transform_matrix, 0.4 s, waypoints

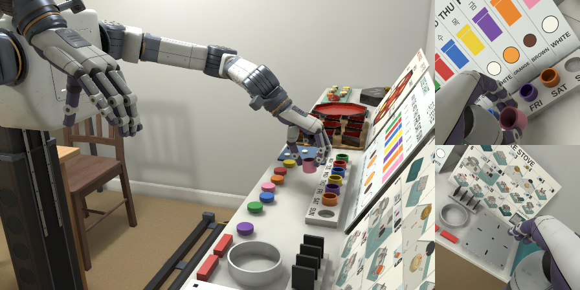R 461 -333 301, 0 0 -100, 100 0 0, 96, tips 15 -12 123, 21 106 124, 4 106 125, -13 107 122, -28 104 102. L 681 138 83, 11 -1 -99, -99 0 -11, 27, tips 15 -26 124, 23 -68 125, 6 -68 125, -10 -41 57, -21 -41 52. Base. Camera 848 -796 459, -38 87 -33, 92 38 -5
right matrix: -0.001 1.000 -0.001 0.461 1.000 0.001 0.000 -0.333 0.000 -0.001 -1.000 0.301; gripper: 0.096; thumb: 0.015 -0.012 0.123; index: 0.021 0.106 0.124; middle: 0.004 0.106 0.125; ring: -0.013 0.107 0.122; little: -0.028 0.104 0.102
left matrix: -0.002 -0.994 0.106 0.681 -1.000 0.002 -0.006 0.138 0.006 -0.106 -0.994 0.083; gripper: 0.027; thumb: 0.015 -0.026 0.124; index: 0.023 -0.068 0.125; middle: 0.006 -0.068 0.125; ring: -0.010 -0.041 0.057; little: -0.021 -0.041 0.052
base: 0.000 0.000 0.000

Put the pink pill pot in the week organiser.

right matrix: -0.001 1.000 0.000 0.460 1.000 0.001 0.000 -0.333 0.000 0.000 -1.000 0.301
left matrix: -0.002 -0.982 0.190 0.719 -1.000 0.003 0.003 0.050 -0.003 -0.190 -0.982 0.083; gripper: 0.012; thumb: 0.016 -0.042 0.120; index: 0.022 -0.060 0.123; middle: 0.005 -0.059 0.122; ring: -0.011 -0.042 0.056
